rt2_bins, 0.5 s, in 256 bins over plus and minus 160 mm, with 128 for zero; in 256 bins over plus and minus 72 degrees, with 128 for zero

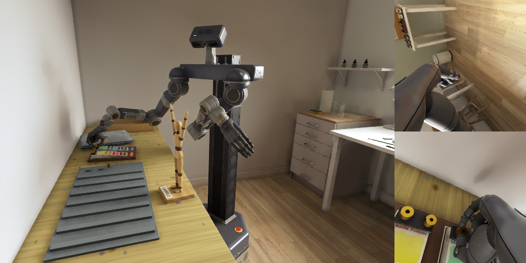R 502 -480 49, 0 0 -100, 69 -73 0, 2, tips 13 35 107, 19 60 108, 7 45 63, -10 43 56, -22 42 51. L 200 341 185, -70 29 -65, -58 -76 29, 96, tips 15 12 123, 21 -106 124, 4 -106 125, -13 -107 122, -28 -104 102. Base. Camera 1057 882 533, -70 -66 -27, -69 72 1

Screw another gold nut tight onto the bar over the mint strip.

0 128 128 128 128 128 115 255 129 128 128 128 128 128 128 128 128 128 128 128 128 128 128 128 128 128 128 128 128 0 128 128 128 128 128 128 128 128 128 128 128 128 128 128 128 128 128 128
